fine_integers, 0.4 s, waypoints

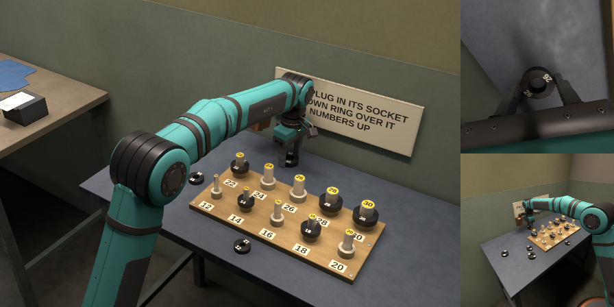R 892 -86 -4, 0 0 -100, -97 23 0, 60. Camera -194 -516 830, 71 41 -58, 50 -86 0
89184,-8556,-404,19424,-24677,74,6028

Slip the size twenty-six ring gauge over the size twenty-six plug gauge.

89183,-8564,-428,19433,-24682,94,4931
